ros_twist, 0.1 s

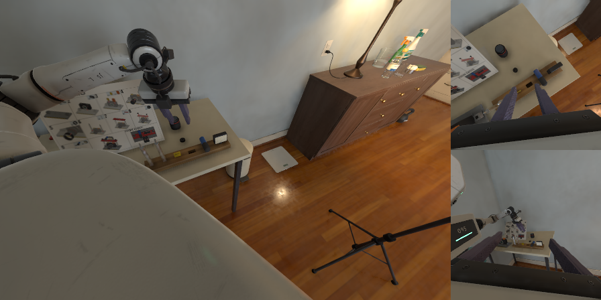R 435 -165 1195, 3 100 -7, 94 -5 -34, 128. L 387 462 1021, 27 21 -94, 62 -79 0, 49. Base. Head 38 48. Camera 132 49 1361, 53 41 -74, 62 -79 0

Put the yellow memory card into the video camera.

right_twist: {linear: {x: 0.000, y: 0.000, z: 0.000}, angular: {x: 0.00, y: 0.00, z: 0.00}}
right_gripper: {position: 0.128}
left_twist: {linear: {x: -0.020, y: 0.009, z: -0.050}, angular: {x: 0.03, y: -0.03, z: 0.13}}
left_gripper: {position: 0.049}
cmd_vel: {linear: {x: 0.000, y: 0.000}, angular: {z: 0.00}}
head: {pan: 0.00, tilt: 0.00}
